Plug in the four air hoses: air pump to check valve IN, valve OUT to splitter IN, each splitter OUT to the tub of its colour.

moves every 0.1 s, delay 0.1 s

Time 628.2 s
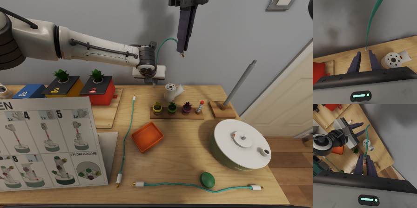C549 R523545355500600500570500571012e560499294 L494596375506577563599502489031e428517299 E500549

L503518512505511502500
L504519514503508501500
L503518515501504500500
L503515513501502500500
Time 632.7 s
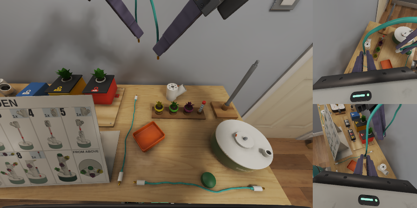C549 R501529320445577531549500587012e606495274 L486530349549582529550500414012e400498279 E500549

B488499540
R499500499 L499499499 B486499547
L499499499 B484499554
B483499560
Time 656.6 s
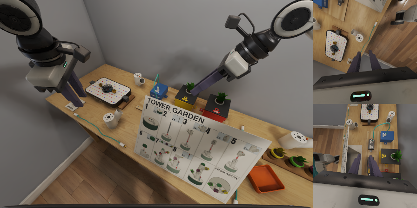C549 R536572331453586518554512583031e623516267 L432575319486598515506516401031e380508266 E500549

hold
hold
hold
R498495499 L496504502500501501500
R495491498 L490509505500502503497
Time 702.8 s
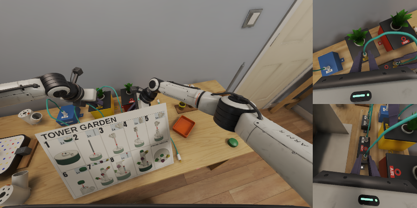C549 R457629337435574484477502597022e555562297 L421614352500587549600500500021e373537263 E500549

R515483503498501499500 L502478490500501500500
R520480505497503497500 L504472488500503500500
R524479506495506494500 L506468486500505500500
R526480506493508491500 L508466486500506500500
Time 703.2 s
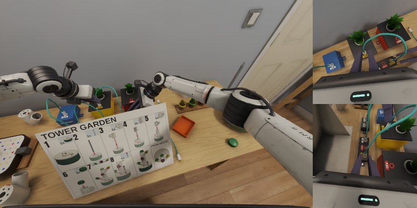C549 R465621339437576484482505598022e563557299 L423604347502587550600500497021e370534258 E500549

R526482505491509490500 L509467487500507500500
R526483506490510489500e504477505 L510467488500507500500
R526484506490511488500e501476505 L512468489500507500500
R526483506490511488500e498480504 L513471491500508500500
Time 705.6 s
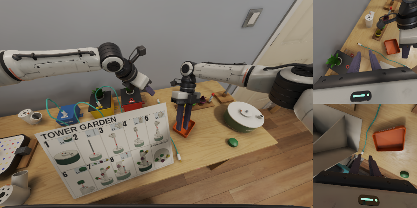C549 R532620313494579439590530531029e582543299 L494597353536585540574500433031e403533293 E500549

R510511484490510488500 L501528502501507499500
R501513487490510488500 L498524502500506500500
R492514489491511489500 L497518501500504500500
R485515491491510489500 L498511500
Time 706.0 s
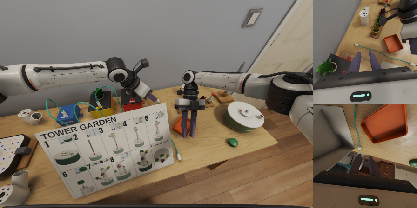C549 R535625307497570429598516511029e578549299 L494608354540584536567500426031e403539293 E500549

R481515493492509490500 L499504500
R482513495493508492500 L500501500
R488509497495506494500
R493505498498503496500 L500500500
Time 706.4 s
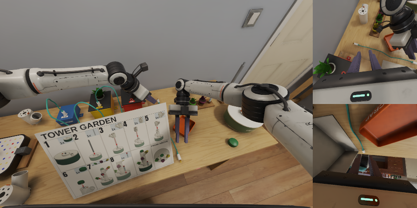C549 R528631304496562421600502497029e566557299 L494610354541584536567500425031e403540293 E500549

R497502499
R499501500500501500500
hold
hold
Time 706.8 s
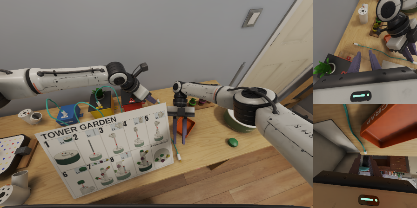C549 R527632303496561421600500495029e565558299 L494610354540584536567500425031e403540293 E500549

R500501500
R500503497500499500500
R499505493
R499509488500498500500e504499500
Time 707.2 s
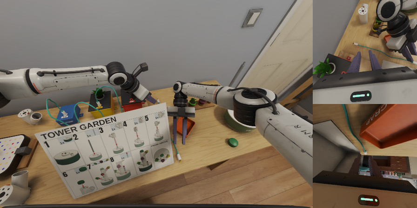C549 R527633302496561421600500495029e565558299 L494610354540584536567500425031e403540293 E500549

R499512484500497500500
R500515481500497500500
R500516480500498500500
R500512484
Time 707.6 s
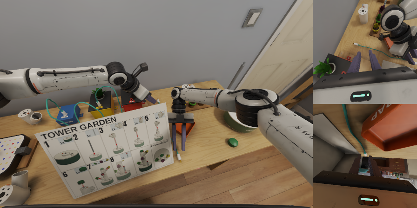C549 R527638295500561420600500499029e568560298 L494610354541584536567500425031e403540293 E500549

R499508489
R500505493
R500503497
R500501499
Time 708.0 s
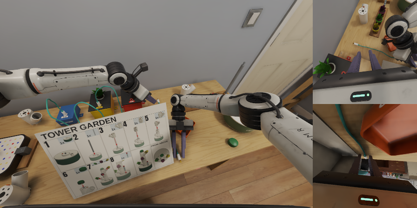C549 R526642291500561421600500500029e570561298 L494610354540584536567500425031e403540293 E500549

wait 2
R500501500500499500471
hold
R500501500500500500500
hold
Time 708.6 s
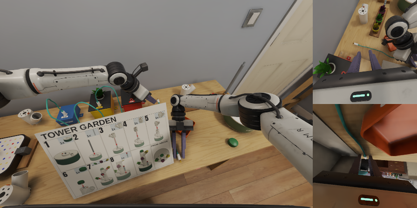C549 R526642291500561420600500500029e570561298 L494610354540584536567500425031e403540293 E500549

hold
hold
hold
R501500500
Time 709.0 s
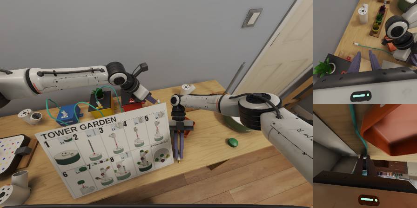C549 R526642291500561420600500500012e570561298 L494610354540584536567500425031e403540293 E500549

R502499500
R505493500501498500500
R509485501502495500500
R515476503503493500500
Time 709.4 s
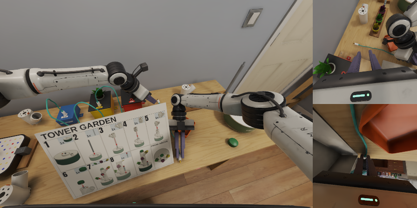C549 R529639291503562422600500504012e572558298 L494610354540584536567500425031e403540293 E500549

R519468504504491500500e519470503
R521463506506490501500e519465504
R520461508507489501500e519464501
R516460511508490502500e519465498
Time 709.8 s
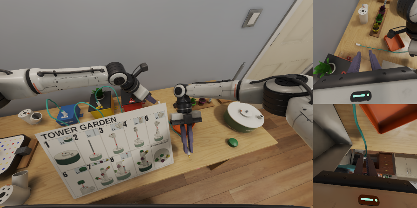C549 R537623293513569429598500518012e581544299 L494610354541584536567500425031e403540293 E500549

R511459514510490503500
R508459517512490503500 L501502501
R506460519513491503500 L502504501
R504462520513491504500 L503506501
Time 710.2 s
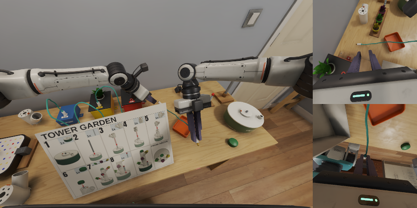C549 R541605301519582446595500533012e588529297 L494611355541584536567500425031e404540293 E500549

R503465520513491505500e510471492 L504507502
R502468520513491506500 L504508502
R502471521513491507500 L504508502
R500473521513491507500 L504509503
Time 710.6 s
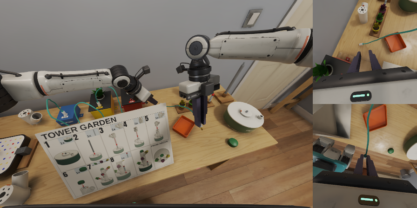C549 R542591310517593466589501546012e594518293 L496615356540584536567500425031e406542294 E500549

R499474522513491507500 L505509503e505502502
R497476522513491507500 L505508503e505501502
R494479523512492507500 L505508502e507503503
R491483524510493506500 L504509502
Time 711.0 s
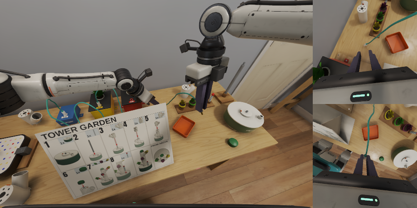C549 R541580319509599486582500557012e598513289 L498618357540584536567500425031e408543295 E500549

R489486524508495506500 L504509503
R487490523507496505500 L504508503
R488493521506496504500e494496502 L504507502
R490496516504497503500 L503505501
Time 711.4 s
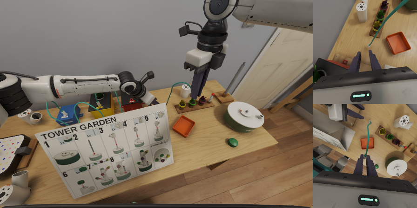C549 R535575329503600497578500563012e596511290 L500622358540584536567500425031e411546296 E500549

R492497511503499502500 L502504501
R496499506502499501500
hold
hold
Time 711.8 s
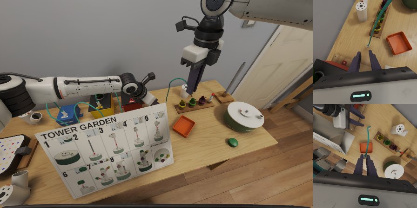C549 R533575333501600500576499564012e595511290 L501623358540584536567500425031e412546296 E500549

hold
R499500500 L503503500501501500500
L507506501502502499500
R500500500 L512511502503503499500
L515515503504504499500
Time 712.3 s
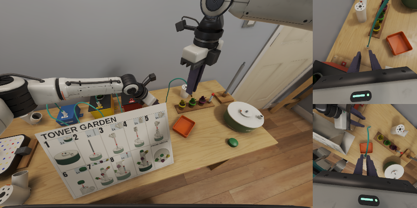C549 R533575333501600500577499564012e595511291 L503625359542583537565501424031e413548296 E500549

L518519505504504499500
L517521507503503499500
L515519507
L512517507
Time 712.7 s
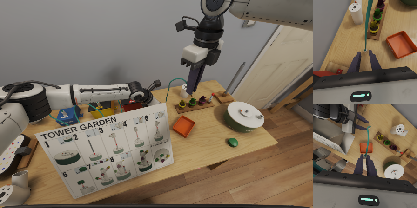C549 R533575333501600500577499564012e595511290 L510633361545581538561504421031e421555297 E500549

L508513506501500500500
L505508504
L502504502
hold
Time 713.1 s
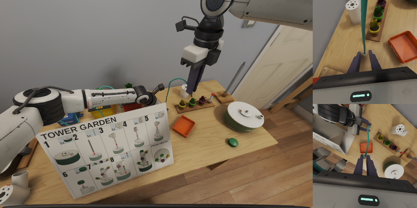C549 R533575333501600500577499564012e595511290 L513638363545580539561504421031e425557297 E500549

L500500501
L500500500500500500469
hold
hold
hold
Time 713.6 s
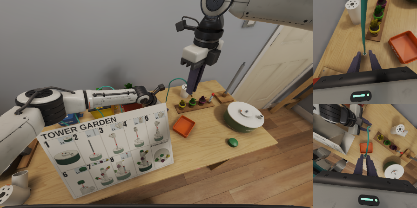C549 R533575333501600500577499564012e595511290 L513638363545580539561504421025e425558297 E500549

hold
hold
hold
R499500500 L500498500
R497501501 L500495499e498494501
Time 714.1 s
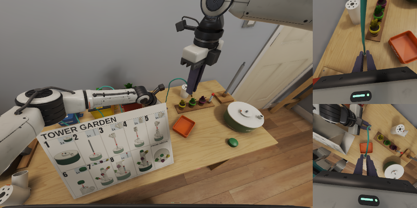C549 R533575333501600500577499564012e595511291 L513638363545580539561504421012e425557297 E500549

R491502502501500501500 L501486497e496489502
R486503503501500502500 L500477495e492486502
R479504505502499502500 L498467492e488482502
R473505507504499503500 L495461490499500500500e484477501
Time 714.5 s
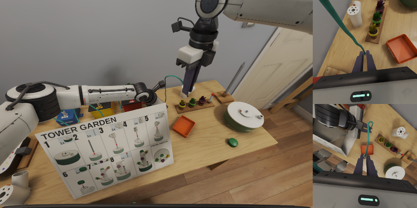C549 R527576334499600502576500565012e591511292 L513629361545580539561505421012e421551298 E500549

R470505508505499505500 L487461488
R469506509505498506500 L479465486499500500500
R468506509506498506500 L469471484
R468506508506498505500 L461476483498500500500
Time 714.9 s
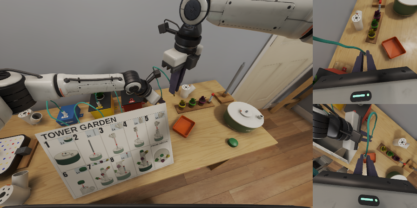C549 R513579338491599509575501566012e586514295 L504613355544581539562504421012e409542295 E500549

R468505508506498505500e486502505 L457479483
R468506509506498506500e486502505 L455480483498500501500e460484477
R469506510506498506500 L454481483e462483474
R470507510505498506500 L454481483
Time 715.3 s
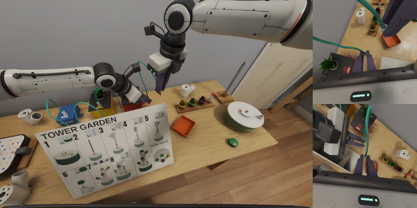C549 R499581341483597517572501569012e579515298 L485603347544582538562503421012e391536285 E500549

R471507512505498506500 L454481483499500500500
R471508514506498506500 L454480484498500500500
R472509516506498506500 L454481484498500501500
R473509517506498505500 L455481483
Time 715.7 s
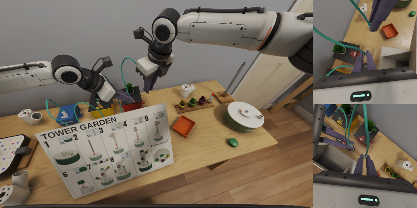C549 R487585347474594524570502571012e573519300 L465595340543582537562502422012e376533269 E500549

R473509517506498505500e484509504 L456483484
R473509516506498506500e486507503 L459487485498500500500
R474511516506498506500 L467498489
R476512516506498506500 L477512493499500501500
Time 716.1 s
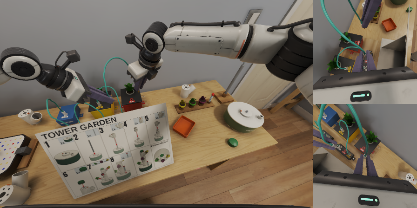C549 R475590355466589531568501574012e566524302 L447590334544583535562501422012e368533254 E500549

R479516513506498506500 L488529498499500501500
R483519511506498506500 L497540501
R488523510505499505500 L502547503499499501500
R491526508505499505500 L504549504e506509514
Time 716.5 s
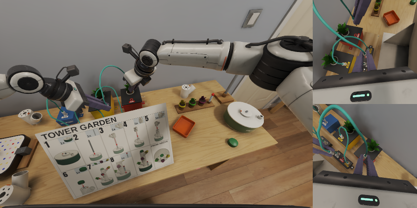C549 R467598360458583537566500575012e563531303 L445606333542584534562500422012e368537254 E500549

R492524506504499504500 L504544503
R495520504503499502500 L503535503
R496514502 L502525501
R498509502500500501500 L502516501
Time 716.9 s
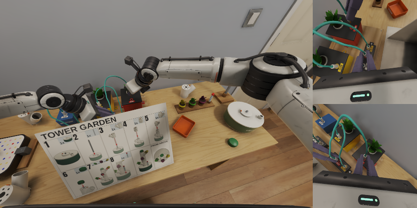C549 R464607362454580540565499576012e562538303 L446622334542584534563500422012e370540258 E500549

L501507501
R501501500500500500500 L500502500
hold
R500500500
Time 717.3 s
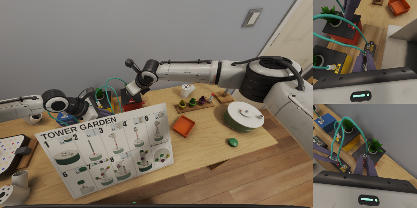C549 R464608362454579540565500576012e562538303 L446624335542584534563500422012e371541259 E500549

hold
hold
R500501500 L500502500
R499504500501500500500 L500504500499500500500
R499507500501500499500e496498500 L500506499
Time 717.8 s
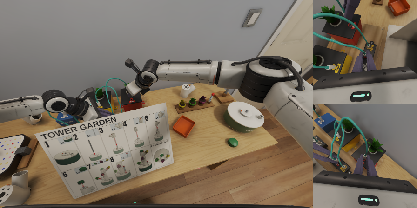C549 R464608362454579540565499576012e561539303 L446624335542584534563500422012e371541259 E500549

R500508500501500499500e497499500 L500508499500500501500
R500507500 L500509500500500501500
R500508500 L500508500
R500508500 L499507500
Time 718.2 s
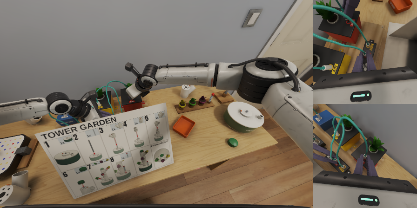C549 R464612362454579541565498576012e560540303 L446628334541585533563500422012e372543260 E500549

R500508500 L499508499
R500507499500500499500 L500508499
R500508500 L500510499499500501500
hold
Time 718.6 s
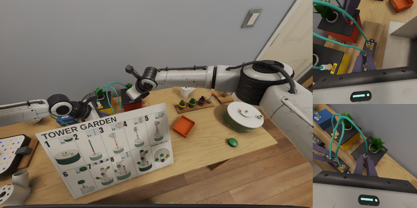C549 R464613362454579541565497576012e560541303 L446629335541585534563501422012e372543261 E500549

hold
R501506500
hold
hold
R501509500 L500509499498500500500
